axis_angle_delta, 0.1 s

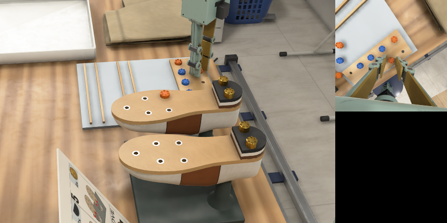R 453 -424 901, 0 0 -100, -71 -70 0, 33. Base. Camera 818 810 1737, -17 -77 -62, -98 18 5

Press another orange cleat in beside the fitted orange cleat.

position: 0.0 0.0 0.0; gripper: 1.1
base: 0.0 0.0 0.0
